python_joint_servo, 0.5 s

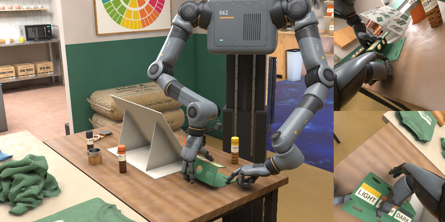R joints 21 29 -60 90 22 -77 93, 448 -90 861, -37 24 -90, 75 -50 -44, 96, tips 17 -14 121, 29 106 123, 6 107 125, -13 40 67. L joints 19 24 -43 62 100 -51 -98, 435 70 791, 1 -31 -95, -4 95 -31, 0, tips 35 -77 95, 30 -110 120, 6 -40 65, -13 -37 59. Torso joints 874. Base. Camera 1749 239 1459, -91 -32 -26, -32 95 -3
right.servo_j([0.358, 0.501, -1.049, 1.569, 0.379, -1.341, 1.626])
right.gripper.move(0.096)
right.move_thumb(0.017, -0.014, 0.121)
right.move_index(0.029, 0.106, 0.123)
right.move_middle(0.006, 0.107, 0.125)
right.move_ring(-0.013, 0.040, 0.067)
left.servo_j([0.327, 0.427, -0.747, 1.080, 1.743, -0.889, -1.711])
left.gripper.move(0.000)
left.move_thumb(0.035, -0.077, 0.095)
left.move_index(0.030, -0.110, 0.120)
left.move_middle(0.006, -0.040, 0.065)
left.move_ring(-0.013, -0.037, 0.059)
torso.move(0.874)
base.move(0.000, 0.000, 0.000)

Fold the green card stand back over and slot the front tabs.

right.servo_j([0.353, 0.481, -1.046, 1.543, 0.419, -1.332, 1.606])
right.gripper.move(0.092)
right.move_thumb(0.017, -0.008, 0.123)
right.move_index(0.028, 0.096, 0.125)
right.move_middle(0.006, 0.100, 0.125)
left.servo_j([0.335, 0.423, -0.773, 1.065, 1.704, -0.862, -1.686])
left.move_thumb(0.035, -0.077, 0.094)
left.move_index(0.028, -0.089, 0.126)
left.move_middle(0.006, -0.040, 0.066)
